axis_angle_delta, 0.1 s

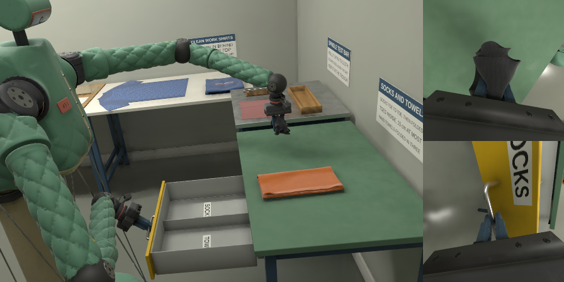R 367 -72 720, 77 0 -64, 64 0 77, 10. L 939 283 932, 0 0 -100, -100 -9 0, 22. Base. Camera 709 -1234 1617, -5 90 -43, 99 0 -11

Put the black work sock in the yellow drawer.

right position: 0.0 -0.1 -0.1; rotation: -0.31 0.49 -0.81 0.1; gripper: 0.0
left position: -0.4 -0.5 0.0; rotation: -0.07 -1.00 0.03 0.1; gripper: 1.2
base: 0.0 0.0 0.0
